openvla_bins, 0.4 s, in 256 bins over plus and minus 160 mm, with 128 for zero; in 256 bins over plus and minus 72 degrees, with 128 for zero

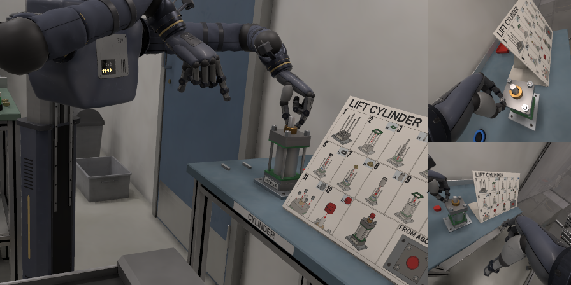R -23 -111 1063, 5 88 47, 85 21 -49, 72, tips 15 -12 123, 15 106 124, 6 44 74, -10 40 66, -21 39 60. L 204 -50 1252, -16 98 6, -93 -17 31, 0, tips 15 -36 124, 16 -59 125, 7 -44 66, -10 -40 59, -21 -39 53. Base. Camera 427, 9 -96 -26

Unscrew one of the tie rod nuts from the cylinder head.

128 128 128 128 128 128 190 128 128 128 128 128 128 128 128 128 128 128 128 128 128 128 128 128 128 136 46 106 0 128 126 127 128 129 127 128 127 126 128 127 127 128 127 127 128 128 128
